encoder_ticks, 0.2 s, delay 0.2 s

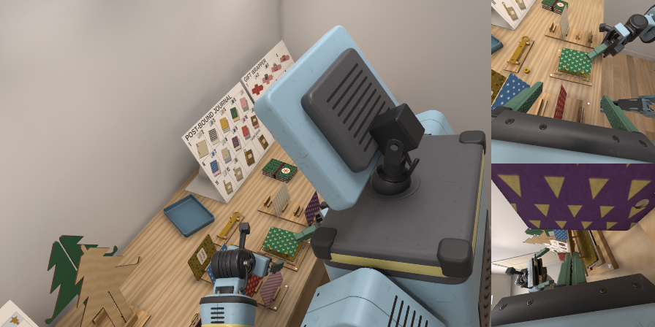R joints -19 36 -7 124 108 -21 -2, 320 -186 51, 69 70 -20, -9 -19 -98, 1. L joints 52 27 -51 120 -114 74 -23, 366 -14 130, 0 -70 -71, -100 0 1, 110. Torso joints 471. Base. Camera 21 598 1056, 40 -66 -64, -89 -46 -7
1836,2456,1968,3456,3274,1813,2022,1,2644,2358,1468,3411,750,2889,1790,110,471,0,0,2048

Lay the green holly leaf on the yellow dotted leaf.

1835,2453,1970,3454,3276,1809,2017,32,2645,2358,1468,3411,750,2889,1790,110,471,0,0,2048
